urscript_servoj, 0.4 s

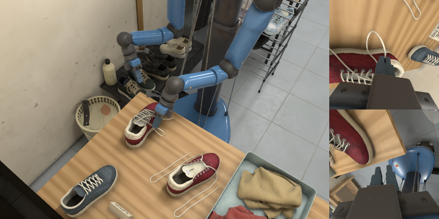R joints 21 -9 120 30 -110 12, 381 -221 922, 15 45 -88, -35 -81 -47, 13. L joints -25 12 97 -6 -79 117, 571 12 928, 48 -11 -87, 87 8 48, 2. Torso joints 739. Base. Camera 1162 424 2039, -50 -31 -81, -55 84 2
servoj([0.3733, -0.1598, 2.0976, 0.5254, -1.9198, 0.2085]) # right
rq_move(219) # right
servoj([-0.4349, 0.2042, 1.6928, -0.1029, -1.3857, 2.0452]) # left
rq_move(249) # left
set_torso([0.739])
set_base([0.000, 0.000, 0.0000])

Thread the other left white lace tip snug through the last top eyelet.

servoj([-0.4306, 0.2342, 1.6587, -0.0856, -1.4097, 1.8377]) # left
rq_move(255) # left
set_base([0.000, 0.000, 0.0004])
